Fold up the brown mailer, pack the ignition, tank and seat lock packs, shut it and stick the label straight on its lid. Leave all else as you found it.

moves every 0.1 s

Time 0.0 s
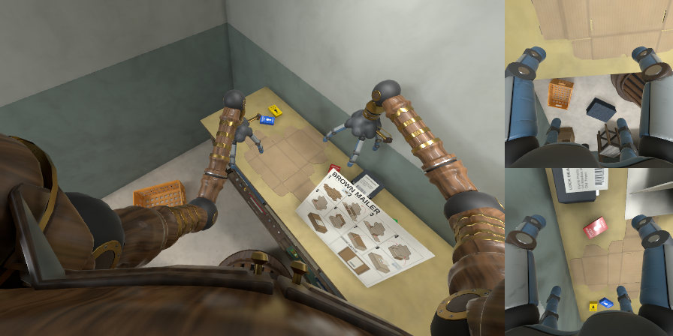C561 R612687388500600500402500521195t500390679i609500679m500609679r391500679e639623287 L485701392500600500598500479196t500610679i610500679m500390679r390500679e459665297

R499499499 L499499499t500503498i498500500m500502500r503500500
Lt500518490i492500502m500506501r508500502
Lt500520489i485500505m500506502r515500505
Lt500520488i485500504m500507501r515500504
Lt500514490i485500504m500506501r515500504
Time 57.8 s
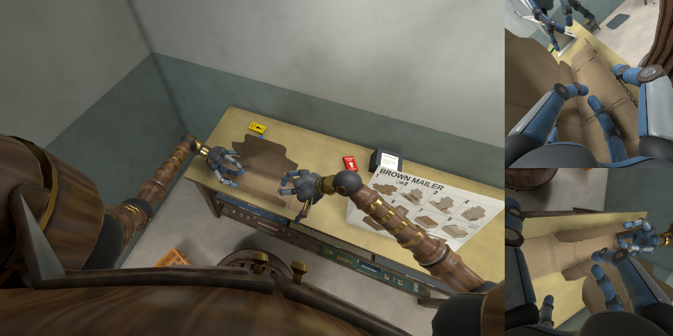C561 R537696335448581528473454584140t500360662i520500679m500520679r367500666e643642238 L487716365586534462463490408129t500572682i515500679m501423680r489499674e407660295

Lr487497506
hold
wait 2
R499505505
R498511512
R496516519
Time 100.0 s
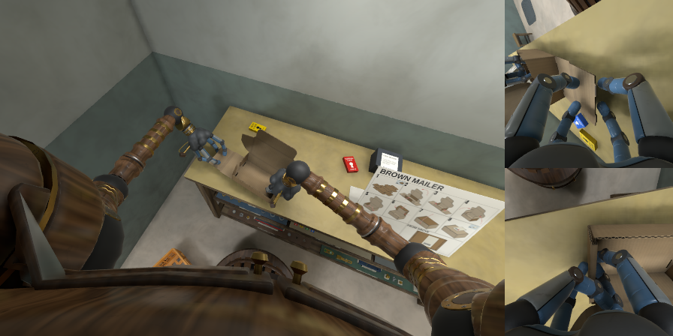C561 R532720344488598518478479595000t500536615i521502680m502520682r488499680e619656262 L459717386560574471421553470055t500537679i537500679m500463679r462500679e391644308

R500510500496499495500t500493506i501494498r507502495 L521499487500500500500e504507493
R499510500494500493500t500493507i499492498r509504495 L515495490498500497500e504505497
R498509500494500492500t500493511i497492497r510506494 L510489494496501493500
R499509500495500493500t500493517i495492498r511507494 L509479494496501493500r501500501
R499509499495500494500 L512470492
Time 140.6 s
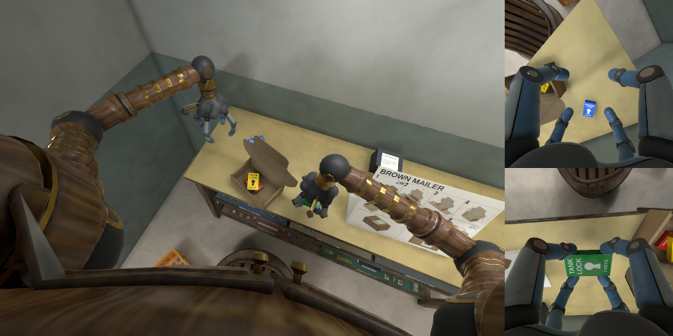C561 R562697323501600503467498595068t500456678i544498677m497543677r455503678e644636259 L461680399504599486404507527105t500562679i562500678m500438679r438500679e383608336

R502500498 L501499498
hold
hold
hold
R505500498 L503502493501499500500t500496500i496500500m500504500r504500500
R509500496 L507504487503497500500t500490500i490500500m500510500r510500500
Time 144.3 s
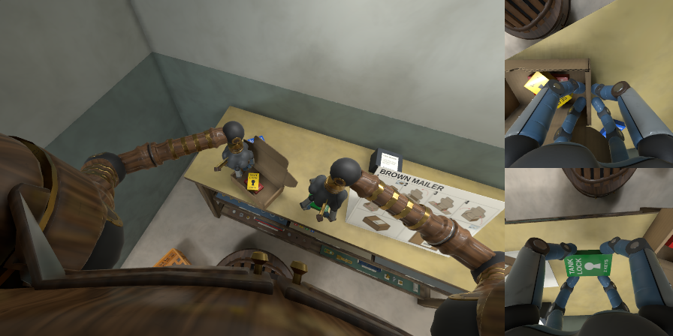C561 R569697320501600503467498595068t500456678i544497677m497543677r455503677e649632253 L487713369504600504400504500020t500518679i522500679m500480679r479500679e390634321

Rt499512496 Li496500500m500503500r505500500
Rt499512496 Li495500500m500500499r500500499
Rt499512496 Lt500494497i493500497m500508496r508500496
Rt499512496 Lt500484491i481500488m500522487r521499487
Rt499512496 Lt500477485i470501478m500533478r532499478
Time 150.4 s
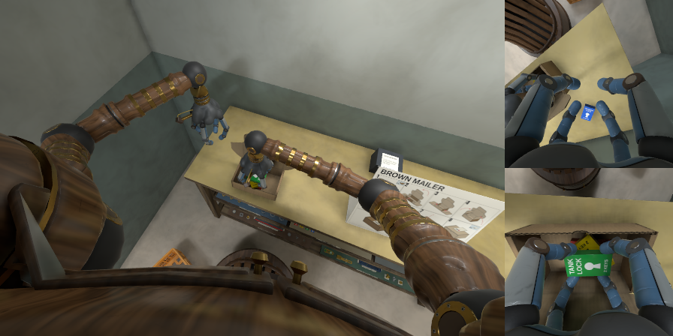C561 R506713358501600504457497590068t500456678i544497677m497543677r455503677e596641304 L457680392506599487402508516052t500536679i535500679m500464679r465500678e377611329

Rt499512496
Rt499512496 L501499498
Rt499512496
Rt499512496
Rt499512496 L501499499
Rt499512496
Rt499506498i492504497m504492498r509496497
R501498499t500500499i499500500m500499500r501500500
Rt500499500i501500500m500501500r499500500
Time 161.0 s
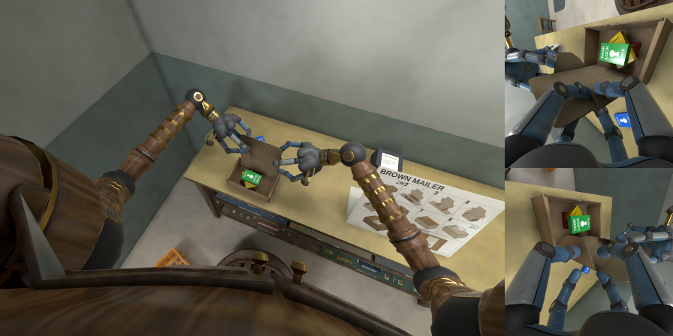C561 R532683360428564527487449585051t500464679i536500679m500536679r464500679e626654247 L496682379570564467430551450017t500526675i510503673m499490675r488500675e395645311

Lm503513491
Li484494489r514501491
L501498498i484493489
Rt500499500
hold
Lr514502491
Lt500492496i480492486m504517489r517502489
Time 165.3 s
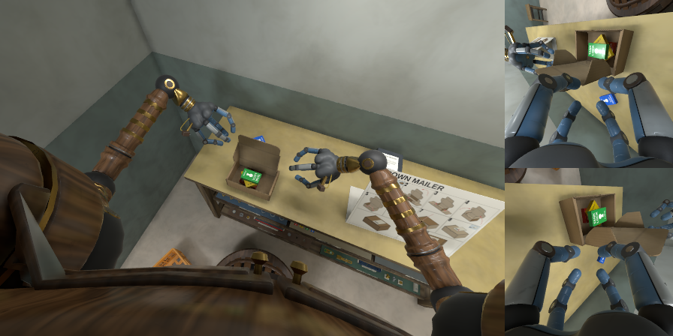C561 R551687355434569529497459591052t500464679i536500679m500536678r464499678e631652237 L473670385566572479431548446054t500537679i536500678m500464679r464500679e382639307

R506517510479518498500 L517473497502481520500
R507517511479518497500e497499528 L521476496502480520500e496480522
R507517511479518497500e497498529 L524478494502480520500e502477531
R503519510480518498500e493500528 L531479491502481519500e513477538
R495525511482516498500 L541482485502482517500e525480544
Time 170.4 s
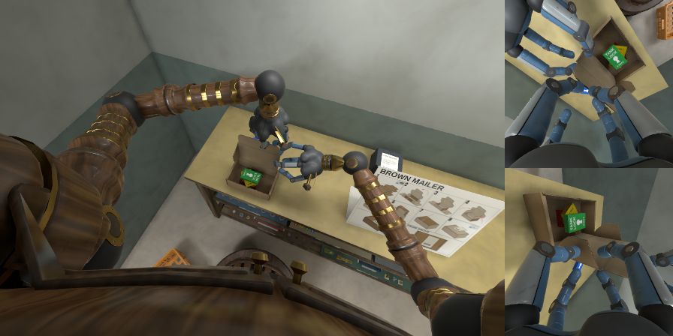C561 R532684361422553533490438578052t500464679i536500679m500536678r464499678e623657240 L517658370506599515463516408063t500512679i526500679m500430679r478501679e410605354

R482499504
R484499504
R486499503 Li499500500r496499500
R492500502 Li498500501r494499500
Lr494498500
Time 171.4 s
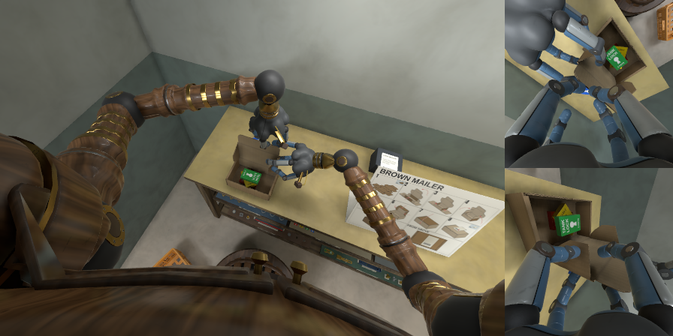C561 R525683363422553533491438578052t500464679i536500679m500536678r464500679e620659244 L517658370507599514464516408063t500512679i523500679m500430679r473500679e410606353

R498499500 Li504500499r505500500
Li506499500r506500500
Li506499500r507500500
R499500499t500501500 Lr505501500
Rt500501500 L501504498500500500500r500502501
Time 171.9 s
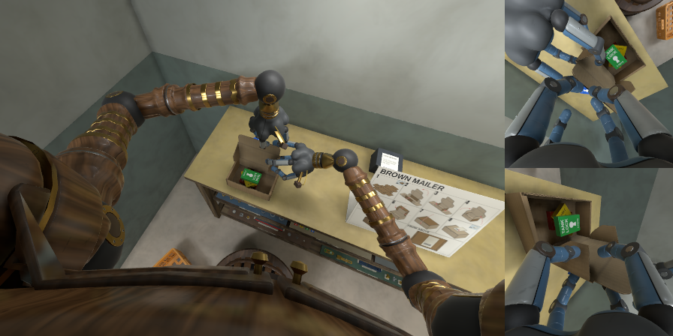C561 R525683363422553533491438578052t500465679i536500679m500536678r464500679e620659244 L517658370506599515464516408063t500512679i527499678m500430679r481499678e410605353

Rt500501501 Li500501502r494503502
Rt500500501
R499500500i495500500m500495500r505500500 L500503498
R497500502501500500500i490500500m500490500r510500500 L499502499i500500501r492500501
R496500503t500499499i489500500m500489500r511500500 L499502499i501499502r492500501
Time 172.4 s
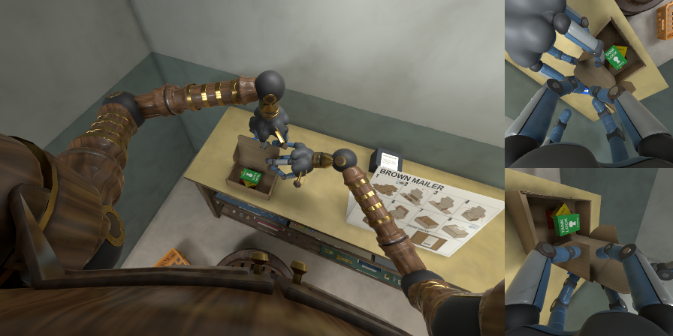C561 R524684363422553533491438578048t500465679i532500679m500532679r467500679e619659245 L517658370506599515464516408063t500512679i524500678m500430679r478500678e410605354

R495500503i488500500m500501500r498500500 Li502499502r492499501
R494500503i488500500 Li503499503r493499502
R494500503501501499500t500510496i490500494m501488494r513500494 L499502499i505500503r495500503
R495499503t500507498i498500496m500489496r512500496 Li506501503r500501502
R496499502m500491498
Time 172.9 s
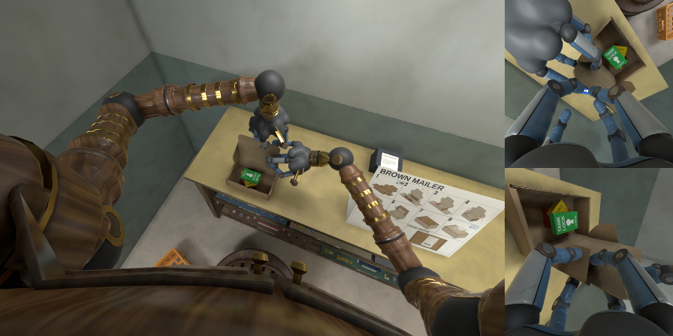C561 R522684366423553534491437577034t500469677i517500675m500523676r477500676e618659247 L517658370506599515464516408063t500512679i524499680m500430679r473500679e410605353

R497499502t500503499i503500500r503499499 Li502502499r505501500
R498499502t500504499i500500499m501496499r503499499 Li503502499r507501499
R498499502t500505499i497500499r504499499 Li503503499r508501498
R498498501t500505498i496500498m501496498r505499498 Li501501499
R498498501t500506498i495500498m501495498r505500498 Li500500501r501500500
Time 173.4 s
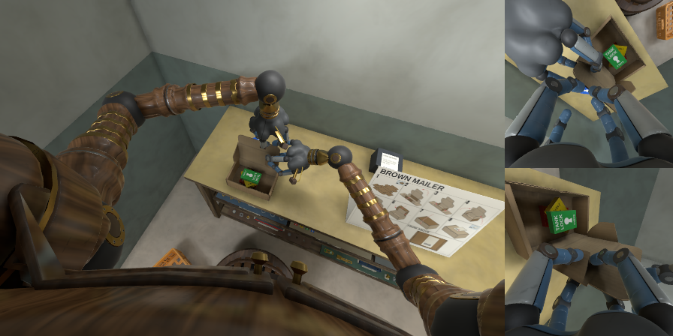C561 R521683367423553534491437577027t500472677i516500674m500519675r481499675e617659248 L517658370506599515464516408063t500512679i526501678m500430679r480500678e411605353

R498499501t500506498i495500498m501495498r506500498 Li499498502r496500501
R498499501t500506498i495500498m501495498r506500498 Li496497501r492500502
Rt500506498i495500499m501494498r507499498 Li496496501r493500501
Rt500506498i494500498m502493498r507499497 Li498496502r493500501
Rt500506497i493500496m502492496r508499496 Li502498502r492500502
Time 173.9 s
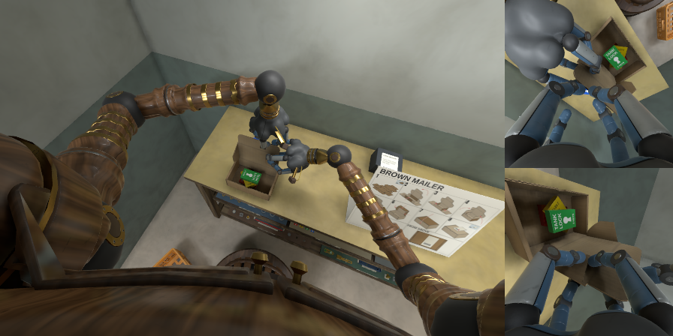C561 R520683368423553534491437577017t500478675i511500673m500514674r485500675e617659249 L517658370506599515464516408063t500512679i520497679m500430679r474500678e410605353

Rt500507497i491500495m502491496r510499495
Ri489501494m502490495r511499495 Li506505500r503500501
Ri488501493m502490495r511499494 Li506508500r506500500
Rt500505498i487502492m502489494r512499494 Li506510500r506500500
R500500498t500503499i493501496m501495497r506499497 Li505505500r506499500
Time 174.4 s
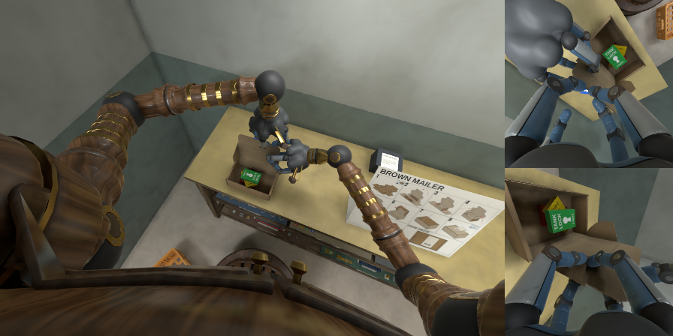C561 R521683368423553534491437577013t500481674i510499672m499513674r486500675e617659249 L517658370506599515464516408063t500512679i526505678m500430679r478501679e411605353

R501501495500499500500t500500499i501500500m500501500r499500500 Li504500501r503499501
R504501493t500499500m500501500 Li502493502r499498501
R507501492t500498500i502500500m500501500r498499500 Li500490502r494498502
R511501490t500497500i502500500m501500499r498498499 Li497490501r493499500
R514500489t500497500i501499499m501500498r499497499 Li496490501r494502500
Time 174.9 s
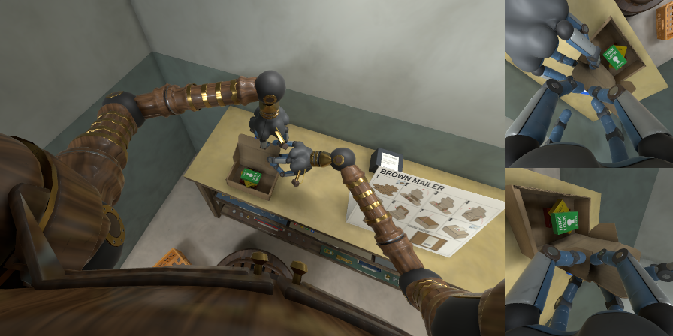C561 R524683364422553534491437577023t500477674i517500675m498520677r481503676e619659245 L517658369506599514464516408063t500512679i525498679m500430679r476498679e411605353

R517500488t500488502i513499501m502512500r487496501 Lr494504500
R517500488t500488503i517499501m503515500r483496501 Li498496500r498502500
R521500487t500491503i519500502m503516501r482496502 Li501503500r501500501
R526499485t500497502i511501503m503512501r486497502 Li504510500
R532501486498501499500t500499501i503501502m502507501r497500501 Li506510500r502499500
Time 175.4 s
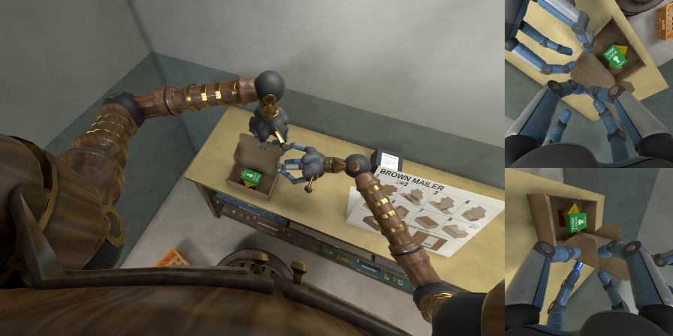C561 R536684358423553534491437577056t500465678i538500678m501541678r460498678e624657237 L517658370506599515464516408063t500512679i524500679m500430679r475500679e410606353

R535504489493504499500r503501501 Li506510500r502499500
R529508495487509498500m499497500 Li506507500r502500500
R518513503481513496500m499494500r503501500 Li501500500
R510515509477516495500 Li498495500r501501500
R507516511476517495500 Li496494500r500502500
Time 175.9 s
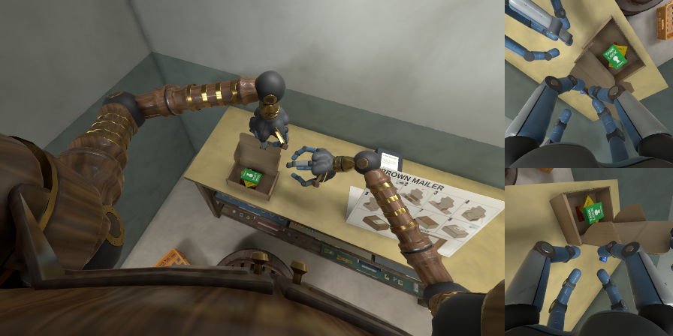C561 R548690359434568531507465593052t500465678i536500679m501537678r464500679e628654238 L517658370506599515464516408063t500512679i527503679m500430679r477499678e410605353

R507515511476517495500 Li497496500r498502501
R507515511476517495500 Lr496503501
R504518511477517495500 Li498497500r494503502
R498523511479515495500 Li497496500r492503503
R490524510485511496500e491497532 Li497495500r493501503
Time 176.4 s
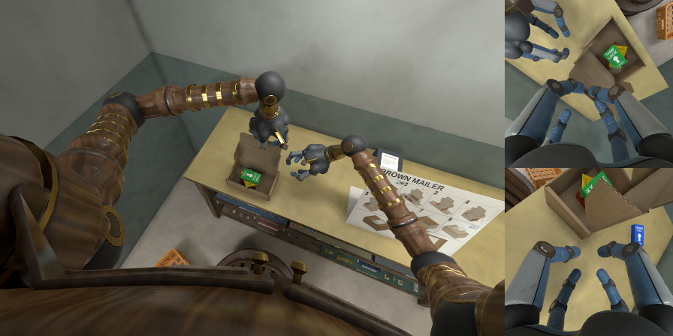C561 R551701364446583516532502595052t500465678i536500679m500536678r464500679e626652255 L517659369506599515464516408063t500512679i525499679m500430679r473502680e410605353

R484522507493506498500e490500520 Lr501498500
R486515503499502499500 Li499499499r504498498
R492506499 Li501502499r505498498
Li502503500
hold
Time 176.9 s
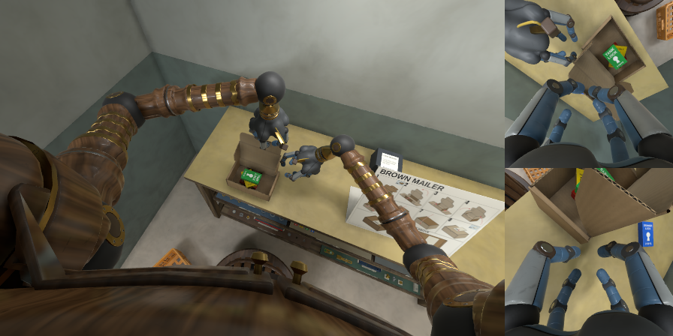C561 R546708366449585514537507593052t500465678i536500679m500536678r464500679e623653260 L517659369506599515464516408063t500512679i524499678m500430679r475500679e410606353

hold
hold
hold
R501499499
hold
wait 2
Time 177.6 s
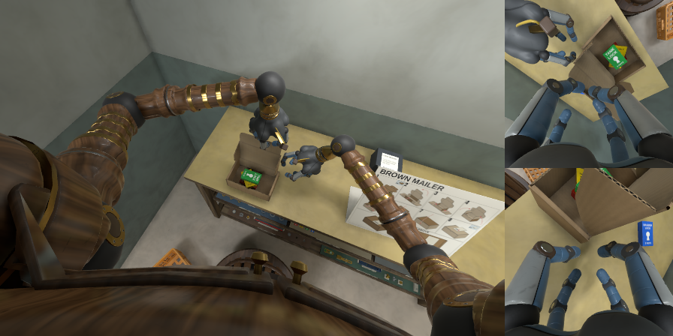C561 R546708366449585514537507593052t500465678i536500679m500536678r464500679e623653260 L517659369506599514464516408063t500512679i524500679m500430679r475500679e410606353

R495508499 L500495500
R490517498 L500490501
R487520497500501500500 L500489501
R489517497 L500490501
R493510498 L500493500
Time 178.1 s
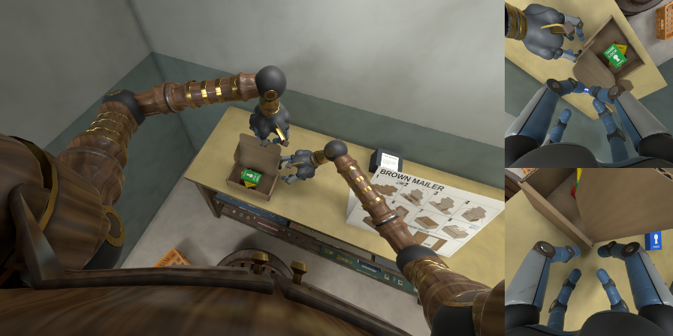C561 R541716365449585514538507592052t500465678i536500679m500536678r464500679e619656259 L517655370506599514464516408063t500512679i524500679m500430679r475500679e411604354

hold
hold
hold
hold
R497501497 L503502502499501501500e504497503
R495503496500501500500 L505505504e507496504
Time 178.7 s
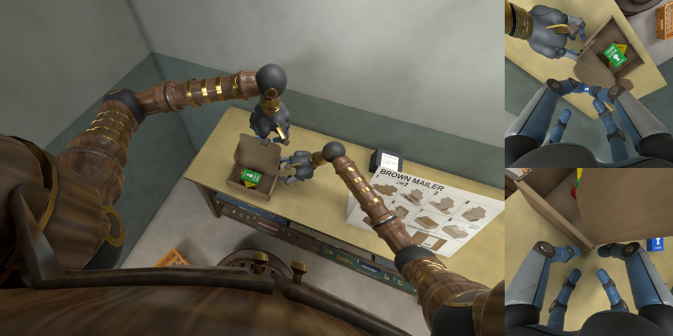C561 R541716365449585514538507592052t500465678i536500679m500536678r464500679e618656259 L517654370506599514463515408063t500512679i524500679m500430679r475500679e412603355

R494502496 L504507503499501500500
R495500497 L502508500
R496499497 L500507499
L499506498
L496503492501500500500
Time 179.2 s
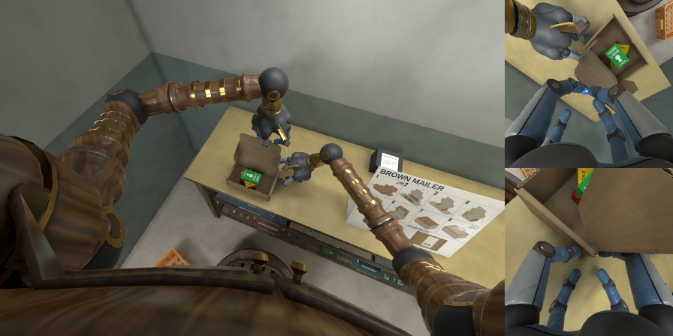C561 R539717364449585515539507592051t500465678i536500679m500536678r464500679e617657258 L519659372506599513462514408062t500512679i524500679m500430679r475500679e413604354

Rt500499500 L493501485502500500500
L492502481502500499500i501501500r500501500
L491503480502500499500t500501500i501502501
L491504479502500499500i501503501r500502500
L491506479502500499500t500502500i502504501r499503500e490505494
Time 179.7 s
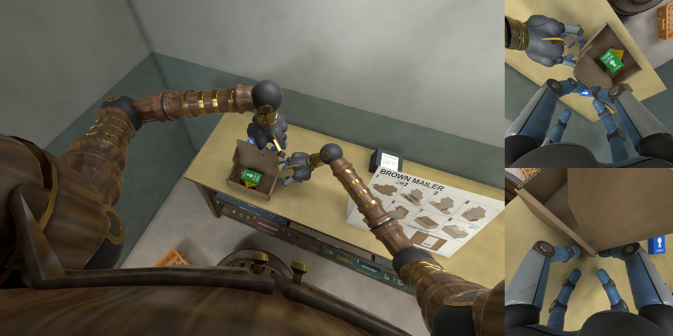C561 R539717364449585515539507592052t500464678i536500679m500536678r464500679e617657258 L516659364507598516462518409062t500512679i525499679m500430679r476500679e408608351

L491507480502500499500
L491508480502501500500
L492508482502500500500
L493508484502500499500t500497500i500498500r499498501
L495508490503500499500t500496500r499496501
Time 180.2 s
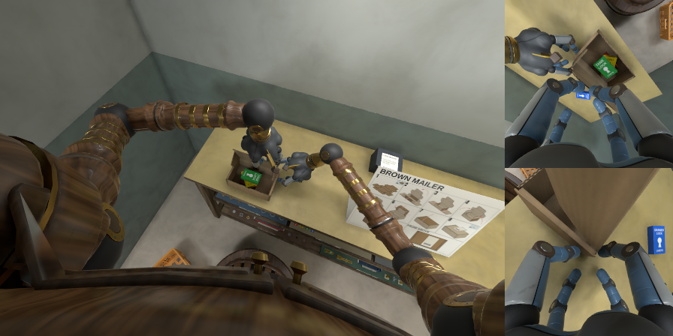C561 R539717364449585515539507592052t500464678i536500679m500536678r464500679e617657258 L511663353509597521463522410064t500513679i525500679m500430679r475501678e403611347

L498509495504500499500t500495500i500497500
L499510499504500499500i501500501r498499502
R500500500 L499512500505500498500t500500501i502504501r498503502
L499513501505500498500t500505502i503509502r498508502
Rt500501500i497499499m500497499r504500499 L500511500504500499500
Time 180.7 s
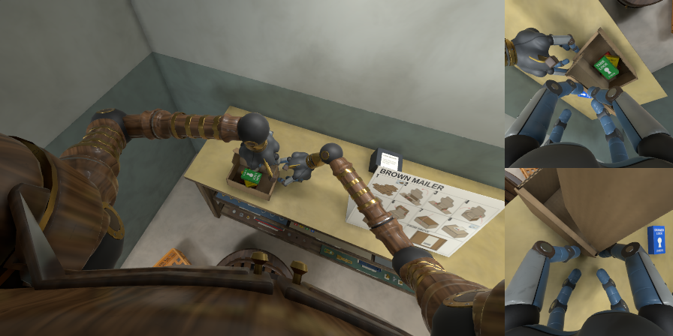C561 R539717365449585515539507592052t500464678i536501679m500536678r464500679e617657259 L511666352512595528463530412060t500510679i524496679m500430679r476496679e400614345

Rt500504498i493500497m500493497r508500497 L500506500
Rt500506498i490500497m500491497r510500496 Lt500496496i500501499r500502498
Rt500499501i502500501m500502501r497500501 Lt500493494r498500499
Lt500492493i500499499r497500499
Lt500492494r498500499
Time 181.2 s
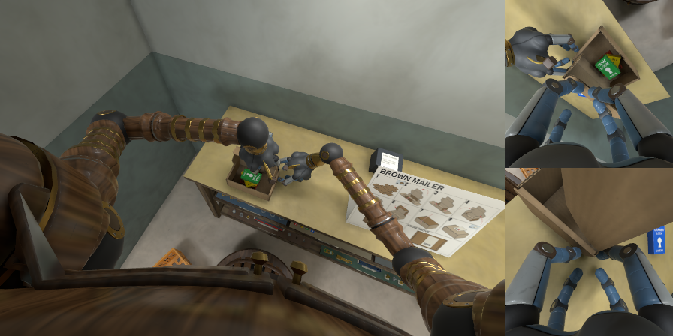C561 R539717364449585515539507592048t500466678i533500678m500533678r467500678e617657258 L511668352512595530463532413061t500511676i525499678m500430679r475499678e400614344

Ri503500501 Lt500495498r498501500
Lt500496501i500503502r499503502
L499502499501500499500
Rt500499500 L498507496503500498500t500505503i501503501r501502501
L497512493506499498500t500508504i502505500r502503501e494504494
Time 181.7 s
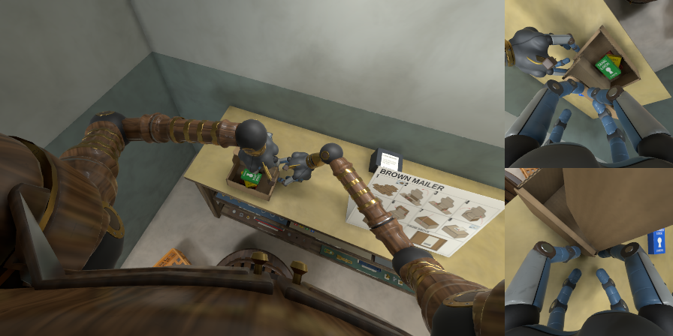C561 R539717364449585515539507592050t500465679i535500679m500535678r465500679e617657258 L510668352514594532464534413060t500509678i524498679m500430679r475499679e399615343

L497516492507499498500t500510505i502506500r502504501
L497518493507500497500t500510504r501502500
Rt500499500 L498521494506500497500i500499499r500499499
Rt500499501 L497523494504500498500t500502500i499497500
L496523491t500496498i499497500
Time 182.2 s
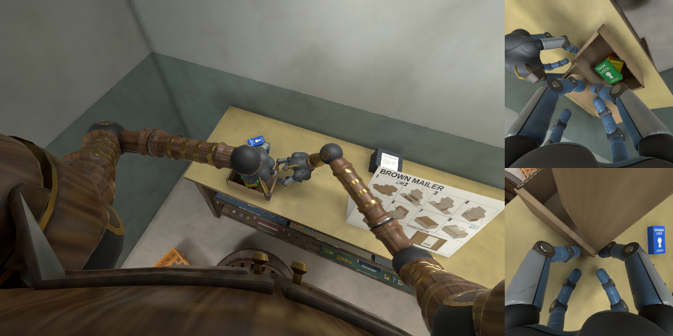C561 R539717364449585515539507592051t500464679i535500679m500535678r465500679e617657258 L509679349517589542466545417068t500518681i525502679m500430679r476501679e395619338

L495522488t500491495r499499500e496507493
L495522487t500489495i500498500e496506494
L494523487t500496499r498500501e496506493
L495523488t500502502i501500501
L496523489i502501502r497500502
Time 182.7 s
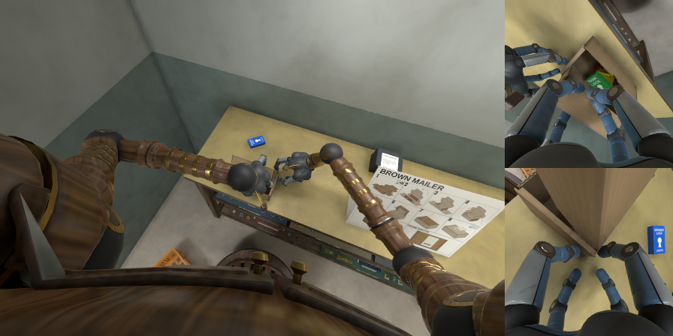C561 R539717364449585515538507592051t500464679i535500679m500535678r465500679e617657259 L507691342517589542466546418060t500509678i524499678m500430679r476500679e393623334

L496523491t500503501i503502502m500501499r496501502
L497523493498500501500i504502502r496501502
L498519496496500502500
L499514499494500503500
L500510500492500503500e505497505
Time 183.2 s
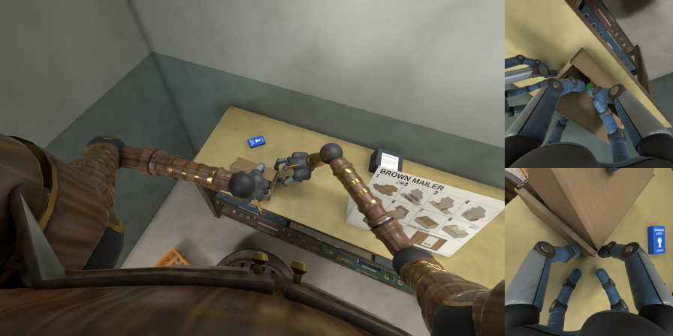C561 R539717365449585515538507592051t500464679i535500679m500535678r465500679e617657259 L505701339516591539465542416064t500512679i526502680m500429678r474502680e393626331

L500506500492500503500i497496498m500503501r502496498
L500504500492500503500i496493497m500505501r504494497
Rt500500499 L500502500492500503500i496492497m499507502r506492496
L500501499492500504500i496492497m499508502r505493497
L500501499491500504500i498495499m500508501r503495499
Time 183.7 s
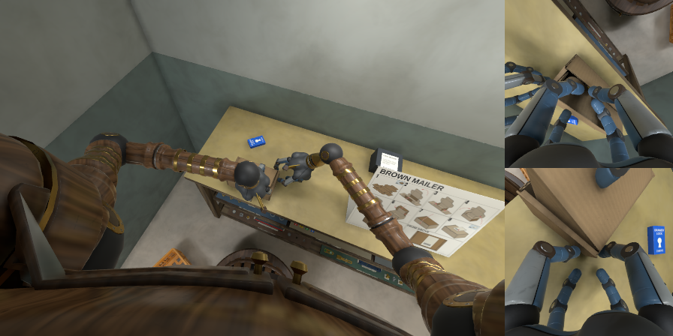C561 R539717365449585515538507592051t500464678i535500679m500535678r465500679e617657259 L505704339510596525463527411063t500512679i523497677m500430680r478497676e396626334

L500502499491500504500i500499501r499499502
L499503499492500503500
L500503499492500503500
L500503499492500503500
hold
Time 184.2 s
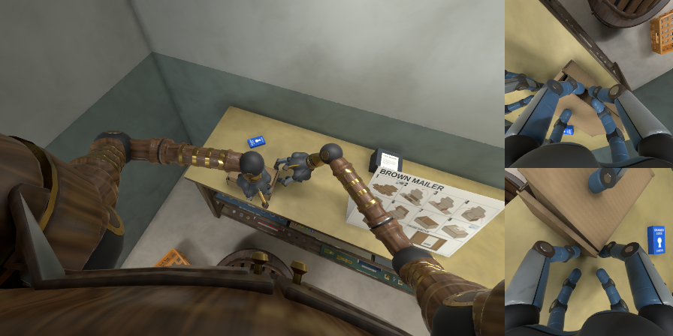C561 R539717365449585515539507592051t500464678i535500679m500535678r465500679e617657259 L505705338505599513463514408062t500512679i523498678m500431680r477499679e398625335

Li503503501m501499498r496502501
Li504504501m501497497r495503500
Li505505501m501495497r493503500
Rt500501500i498500500m500499500r502500500 Lt500511501i504499500m501520502r496499500
Rt500507500i492500500m500493500r508500500 L499499497498499501500t500520500i508498499m500539501r493498500
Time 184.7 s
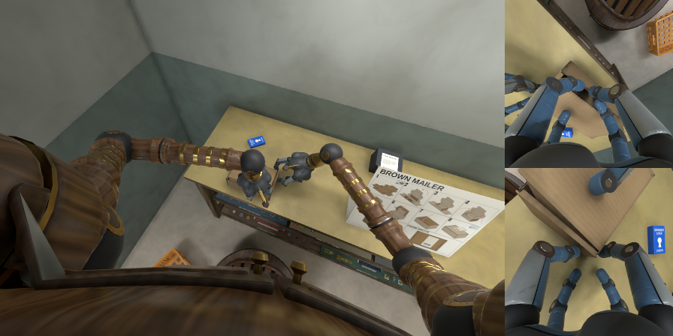C561 R539717364449585515539507592051t500464678i535500679m500535678r465500679e617657258 L505705338505599510462511408065t500513679i527503679m501428677r472502679e398625335

Rt500511500i489500500m500489500r512500500 L498499494497499502500m499535501r494498500
Rt500511500i488500500m500489500r512500500 L498500494497499502500t500512500m499532497r495499500
R501499500t500511500i488500500m500489500r512500500 L499501495498499501500m499521496
R507496502501498500500t500506500i495500499m500495500r502500499 L499504496497499501500e502500502
R514492503501497500500t500506498i490500495m500490496r510500495 L499508497497499501500
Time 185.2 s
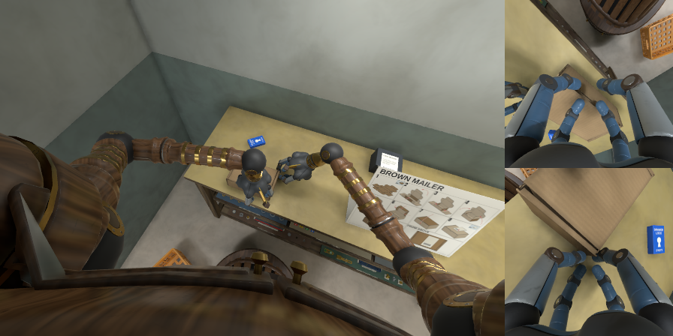C561 R540717365449585515537507592022t500480679i520500679m500521679r480500679e618657259 L504706335502600505464506407039t500534679i534501678m500476677r465500679e399626336

R522487496500498500500t500514492i478500487m500479488r522500487e515492499 L499509498498500501500m500501500
R528484486t500503501i498500501m500497501r502500501e518492488 L499509497m500497501
R530486473501498497500i504500505r496500505 L499509497m500494502
R529489463501495494500t500495503i507500504m500506503r493500504 L499510497m501491504
R526493459501494492500t500507496i489500495m500489494r511500495 Lm501486506
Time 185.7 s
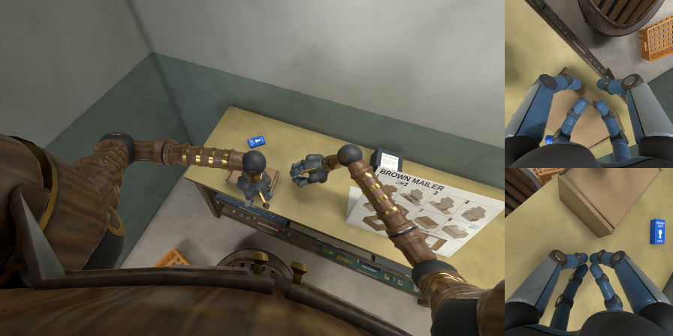C561 R554710355452587514533503594013t500484679i516500678m500516678r484500678e627653249 L504709335501600504464505407034t500534679i534501678m499481672r465500679e399627335

R523497457501493490500t500501500i500500501m500500501r500500501 L499505498m502482508
R522499456501493489500e524485472 L499498499500500500500m502479509
R522499455501492489500i504500502r496500502 L499489499501500500500m502479509
R522498455501492489500 L499480500503500499500m502481508
R521498455502493489500 L501472500505500498500m500494502
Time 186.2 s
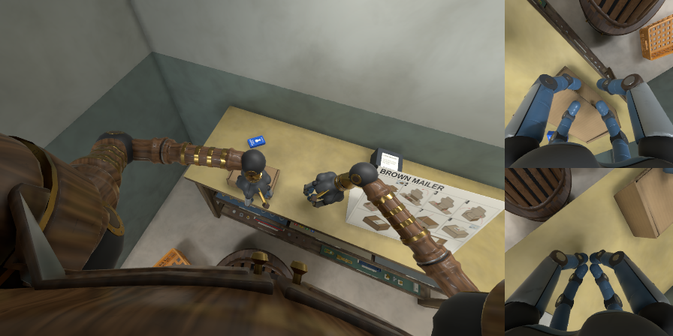C561 R566709334466593513522495597011t500485679i515500679m500516679r485500679e639645231 L504706335502600506464506407054t500534679i534501678m501461681r465500679e398626335

R521498454502493489500 L505468504508500497500m499505498
R521498454501492489500 L508468508510500497500m499508497e504490510
R521499455501492489500 L509474509509500497500e505491510
R520499458501493489500 L508482508507500497500e504494506
R516499466501495492500e520471486 L504490503
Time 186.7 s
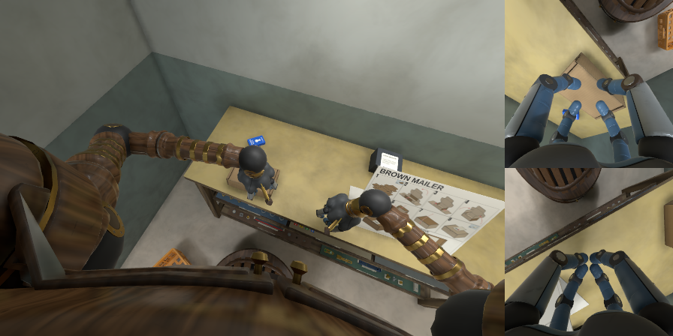C561 R580709308486598515506486599012t500485679i516500679m500516679r484500679e650632213 L508690340508597521465523409051t500534679i534501678m500464680r465500679e399622339

R511499476500496494500e522471499
R505499487e515481505
R501499496 L499500500
hold
hold
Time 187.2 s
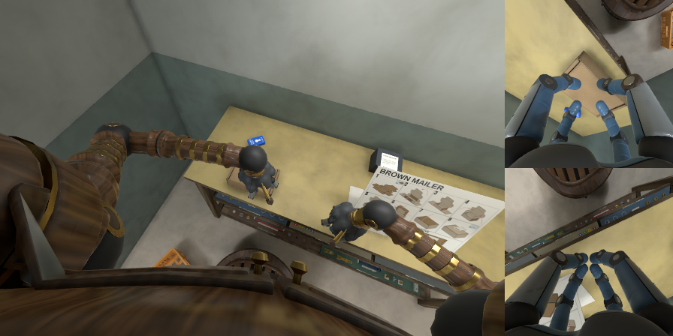C561 R584708302490598515502486599012t500485679i516500679m500516679r484500679e656623212 L508689340508597522465524409050t500534679i534501678m500465679r465500679e399621339

hold
hold
hold
L498500499
hold
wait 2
